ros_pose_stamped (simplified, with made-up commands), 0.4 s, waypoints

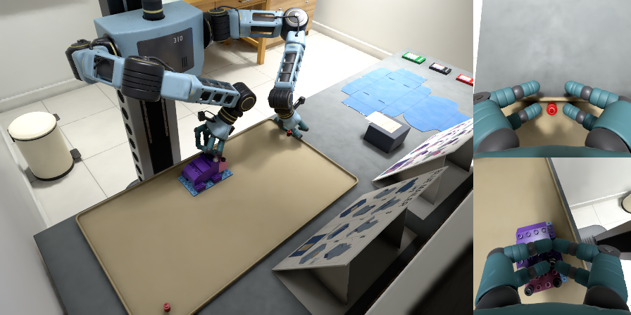R 360 -53 101, -16 -60 -78, -96 26 0, 0, tips 19 -6 109, 19 7 108, -19 11 110, -19 -11 109. L 409 353 19, -1 50 -87, 100 0 0, 30, tips 19 23 109, 19 -23 109, -19 -23 109, -19 23 109. Base. Camera 987 -468 805, -53 48 -70, 64 77 4
right_pose: {position: {x: 0.3597, y: -0.0527, z: 0.1010}, orientation: {x: 0.573, y: -0.751, z: 0.201, w: 0.261}}
right_gripper: {position: 0.0000}
right_thumb: {thumb_x: 0.0186, thumb_y: -0.0061, thumb_z: 0.1086}
right_index: {index_x: 0.0186, index_y: 0.0072, index_z: 0.1084}
right_middle: {middle_x: -0.0186, middle_y: 0.0107, middle_z: 0.1095}
right_ring: {ring_x: -0.0186, ring_y: -0.0108, ring_z: 0.1093}
left_pose: {position: {x: 0.4089, y: 0.3527, z: 0.0187}, orientation: {x: -0.683, y: -0.684, z: -0.180, w: 0.184}}
left_gripper: {position: 0.0297}
left_thumb: {thumb_x: 0.0186, thumb_y: 0.0230, thumb_z: 0.1092}
left_index: {index_x: 0.0186, index_y: -0.0229, index_z: 0.1094}
left_middle: {middle_x: -0.0186, middle_y: -0.0226, middle_z: 0.1091}
left_ring: {ring_x: -0.0186, ring_y: 0.0228, ring_z: 0.1090}
base: {forward: 0.0000, left: 0.0000, turn_left: 0.000}

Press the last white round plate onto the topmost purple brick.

right_pose: {position: {x: 0.3604, y: -0.0528, z: 0.1006}, orientation: {x: 0.573, y: -0.749, z: 0.202, w: 0.264}}
right_gripper: {position: 0.0119}
right_thumb: {thumb_x: 0.0186, thumb_y: -0.0158, thumb_z: 0.1091}
right_index: {index_x: 0.0186, index_y: 0.0163, index_z: 0.1089}
right_middle: {middle_x: -0.0186, middle_y: 0.0162, middle_z: 0.1091}
right_ring: {ring_x: -0.0186, ring_y: -0.0163, ring_z: 0.1088}
left_pose: {position: {x: 0.4095, y: 0.3526, z: 0.0168}, orientation: {x: -0.685, y: -0.682, z: -0.180, w: 0.181}}
left_gripper: {position: 0.0180}
left_thumb: {thumb_x: 0.0186, thumb_y: 0.0160, thumb_z: 0.1091}
left_index: {index_x: 0.0186, index_y: -0.0162, index_z: 0.1094}
left_middle: {middle_x: -0.0186, middle_y: -0.0160, middle_z: 0.1091}
left_ring: {ring_x: -0.0186, ring_y: 0.0162, ring_z: 0.1089}
base: {forward: -0.0002, left: -0.0001, turn_left: 0.000}
